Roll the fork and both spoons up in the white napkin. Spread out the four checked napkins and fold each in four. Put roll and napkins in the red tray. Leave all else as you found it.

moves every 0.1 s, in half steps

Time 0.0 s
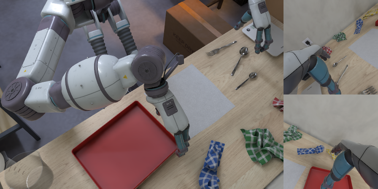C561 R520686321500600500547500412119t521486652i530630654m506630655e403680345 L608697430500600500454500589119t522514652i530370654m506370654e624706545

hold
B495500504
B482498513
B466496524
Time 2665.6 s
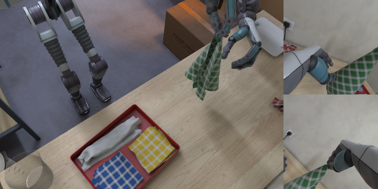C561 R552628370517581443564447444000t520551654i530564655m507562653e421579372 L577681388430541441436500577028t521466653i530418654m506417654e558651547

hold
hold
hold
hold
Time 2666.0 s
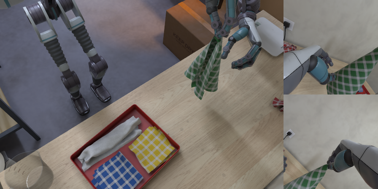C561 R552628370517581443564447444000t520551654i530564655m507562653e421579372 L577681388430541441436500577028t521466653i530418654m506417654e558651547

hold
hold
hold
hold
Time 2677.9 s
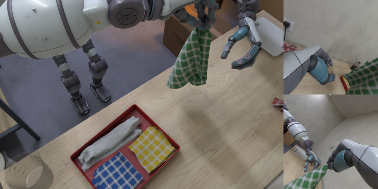C561 R539624374559581500573447544000t519552654i530562655m507562653e379609339 L577681388430541441436500577028t521466653i530418654m506417654e558651546

L495502493500502500500t500501500i500499500m500499500
L487504487500504500500
L480506480500506500500e503514484
Re498490504 L476506476500508500500e504522478
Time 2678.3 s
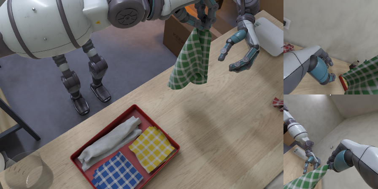C561 R539624374559581500573447544000t519552654i530562655m507562653e379609339 L574682385428541444439500579030t521467653i530417654m506417654e558652544

L473508471500510500500e504522474
L471506469500510500500
L471508471500510500500
L471508471500510500500
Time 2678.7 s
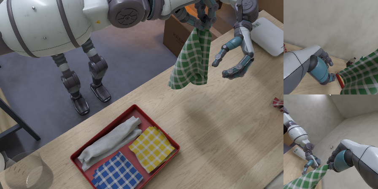C561 R539624374559581499573447544000t519552654i530562655m507562653e379607339 L569683380425541449444500583030t521467653i530417654m506417654e560656538

L473508471500510500500
L474506473500508500500
L480504480500506500500
L485504487500504500500e502516482
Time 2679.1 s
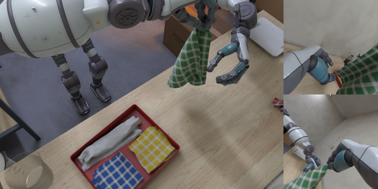C561 R539624374559581500573447544000t519552654i530562655m507562653e379607339 L563684375422541453449500586030t521467653i530417654m506417654e560658532

L493502493
hold
L502498500500500500500
hold
hold
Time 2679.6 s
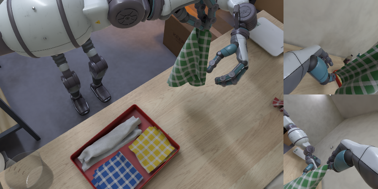C561 R539624374559581500573447544000t519552654i530562655m507562653e379607339 L562685374421541454450500587030t521467653i530417654m506417654e560659531

hold
hold
hold
hold
hold
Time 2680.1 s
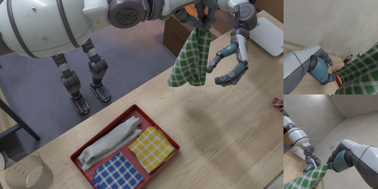C561 R539624374559581500573447544000t519552654i530562655m507562654e379607339 L562685374421541454450500587030t521467653i530417654m506417654e560659531

hold
hold
hold
hold
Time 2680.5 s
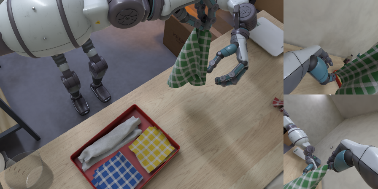C561 R539624374559581500573447544000t519552654i530562655m507562654e379607339 L562685374421541454450500587030t521467653i530417654m506417654e560659531

hold
hold
hold
hold
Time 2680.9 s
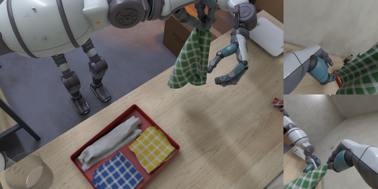C561 R539624374559581500573447544000t519552654i530562655m507562654e379607339 L562685374421541454450500587030t521467653i530417654m506417654e560659531

hold
hold
hold
hold
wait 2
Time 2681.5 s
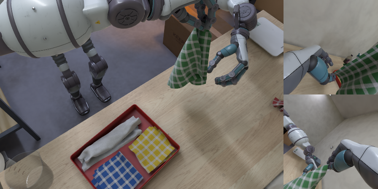C561 R539624374559581500573447544000t519552654i530562655m507562654e379607339 L562685374421541454450500587030t521467653i530417654m506417654e560659531

hold
hold
hold
hold
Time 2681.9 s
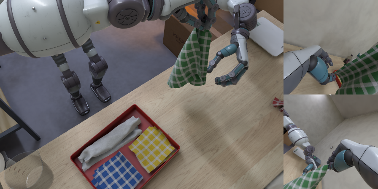C561 R539624374559581500573447544000t519552654i530562655m507562654e379607339 L562685374421541454450500587030t521467653i530417654m506417654e560659531

hold
hold
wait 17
L494500497
L488500495
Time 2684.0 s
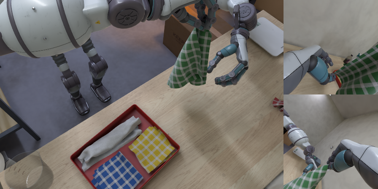C561 R539624374559581500573447544000t519552654i530562655m507562654e379607339 L562685374421541454450500587030t521467653i530417654m506417654e560659531

L483502490
L479502488
L475502486
L475502486
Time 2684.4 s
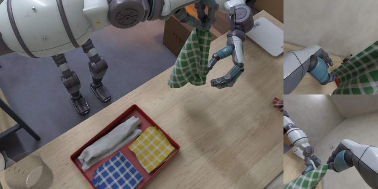C561 R539624374559581500573447544000t519552654i530562655m507562654e379607339 L558685372421541454450500587030t521467653i530417654m506417654e560659530

L475502488
L477502488
L481502490
L487502493
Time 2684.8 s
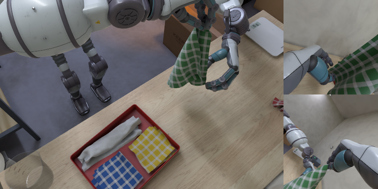C561 R539624374559581500573447544000t519552654i530562655m507562654e379607339 L553685369421541454450500587030t521467653i530417654m506417654e561660529

hold
hold
hold
L500500500
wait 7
Lt500497500i500503500m500503500
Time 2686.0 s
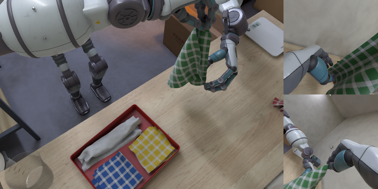C561 R539624374559581500573447544000t519552654i530562655m507562654e379607339 L552686369421541454450500587030t521467653i530417654m506417654e561660529

Lt500496500i500504500m500504500
Lt500496500i500504500
Lt500497500i500504500m500504500
Lt500497500i500504500m500504500
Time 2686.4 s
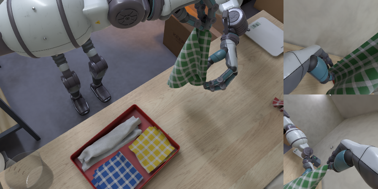C561 R539624374559581500573447544000t519552654i530562655m507562654e379607339 L552686369421541454450500587021t521463653i530422654m506421654e561660529

Lt500497500i500504500m500504500
Lt500497500i500505500m500504500
Lt500497500i500505500m500504500
Lt500497500i500505500m500504500
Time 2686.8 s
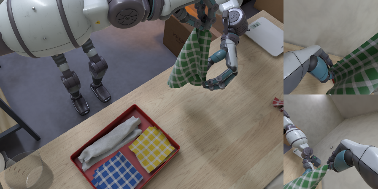C561 R539624374559581500573447544000t519552654i530562655m507562654e379607339 L552686369421541454450500587013t521460653i530427655m506425654e561660529

Lt500497500i500505500m500504500
Lt500497500i500505500m500504500
Lt500496500i500505500m500504500
Li500505500m500504500
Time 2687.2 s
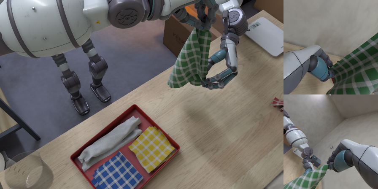C561 R539624374559581500573447544000t519552654i530562655m507562654e379607339 L552686369421541454450500587003t522455653i530433655m506431654e561660529

Lt500496500i500506499m500504500
Lt500496500m500505500
Lt500495500m500505500
Lt500494500m500505500
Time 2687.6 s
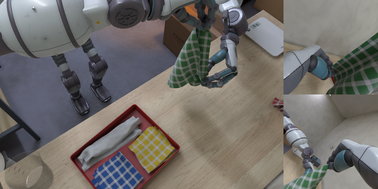C561 R539624374559581500573447544000t519552654i530562655m507562654e379607339 L552686369421541454450500587000t521453654i530436655m506437654e561660529

Lt501492498i499506498m500501499
Lt502479492i499516494m501506497
Lt504467485i498524489m501510494
Lt505464483i498526488m501511494
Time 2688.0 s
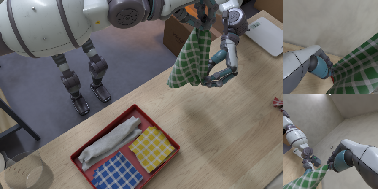C561 R539624374559581500573447544000t519552654i530562655m507562654e379607339 L552686369421541454450500587000t521452654i531437655m506439654e561660529

Lt505465484
hold
hold
L500502502
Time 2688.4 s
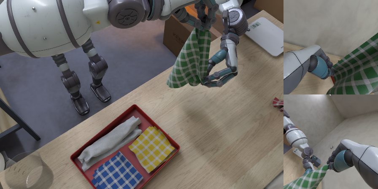C561 R539624374559581500573447544000t519552654i530562655m507562654e379607339 L552686369421541454450500587000t521452654i530437655m505440653e561660529

hold
hold
hold
L498500500
hold
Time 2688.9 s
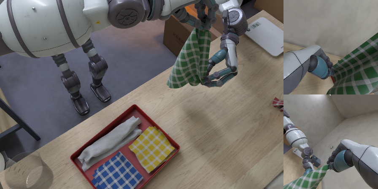C561 R539624374559581500573447544000t519552654i530562655m507562654e379607339 L552686369421541454450500587000t521452654i530437655m505440653e561660529

hold
hold
hold
hold
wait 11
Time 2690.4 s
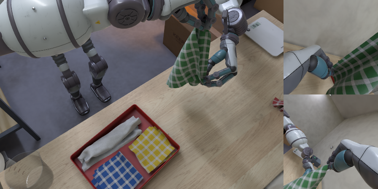C561 R539624374559581500573447544000t519552654i530562655m507562654e379607339 L552686369421541454450500587000t521452654i530437655m505440653e561660529

R496504500500506504500 L507494509502500496500
R492506499499512506500 L514488517505502490500
R486506503499518508500 L517478528507502487500
R482510504499522512500 L517476532509502485500e500462522
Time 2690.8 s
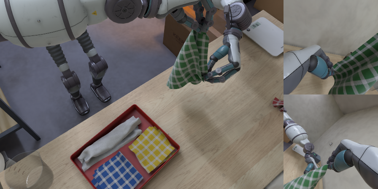C561 R537626374555583494579451536000t519552654i530562655m507562654e377598342 L555683373424548457451500587000t521452654i530437655m505440653e561657531

R478514504501524514500e484398545 L521474538510500481500e502456526
R476516502501528514500e488418541 L522474540512502479500
R476522502502530516500e493446529 L522474542514502477500
R476520502502530516500e498470518 L520470540514502477500
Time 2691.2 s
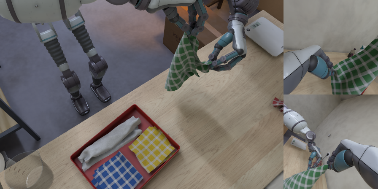C561 R531630374544589486589459519000t519552654i530562655m507562654e374582350 L560678382432563462452501587000t521451654i530437655m505440653e560648537

R476522502502530516500e503492506 L518470542514502475500
R476522504505532515500e508506499 L514472544514502475500
R477520506505532515500e512508497 L508470541514502475500
R479522506507530515500e514498503 L504474539514502475500
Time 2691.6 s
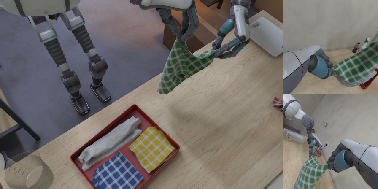C561 R526635374531593481595468497000t519552654i530563655m507562654e375582350 L563673391444577469452500588000t521451654i530437655m505440653e559642543

R479524510507528513500e516504502 L499476534514502477500t505465484
R479526512509526513500e516514496 L495478534514502477500
R479530514511528511500e518510498 L489478535514502475500
R478532516511528511500 L482476537514502475500
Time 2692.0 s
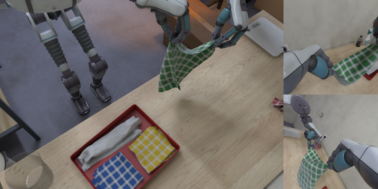C561 R521641377520597483594477476000t519552653i530563655m507562654e378583350 L562669399458588478453500588000t520451653i530437655m505440653e558639547

R474538520511530511500 L478478542515504473500
R472540523511532511500 L478476546515504473500
R471540525511532511500 L476476546515502473500
R474540524513530511500e523484516 L474480544515502473500
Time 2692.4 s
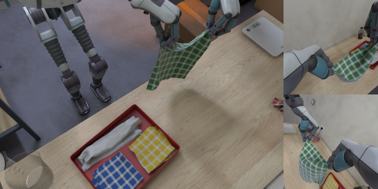C561 R515649382509599489588487454000t519552653i530563655m507562654e382582352 L558665409476596487455501589000t520451653i530437655m505440653e556636552

R476540522513530509500e523486514 L474482542515502473500
R476536522511528509500 L474484542514502475500
R476532522509524509500 L475484536512502479500
R478532520509522507500 L477490532512502481500
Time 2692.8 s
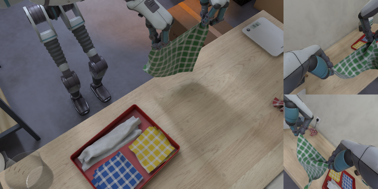C561 R509657387502600496577496437000t519552653i530563655m507562653e386580354 L554662417493600495456501590000t520451653i530437655m505440653e555635556

R485526515508518505500 L481490526509502485500
R489518509506514505500 L486492519507500489500
R493510505 L493496509505500494500
R498504504500502502500
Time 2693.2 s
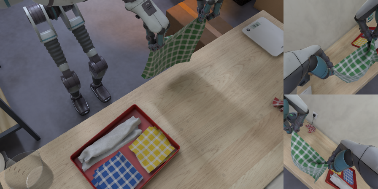C561 R507660389500600500572500430000t519552653i530563655m507561653e388580354 L552660421501600499456501590000t520451653i530437655m505440653e555634557

hold
L500500500
hold
hold
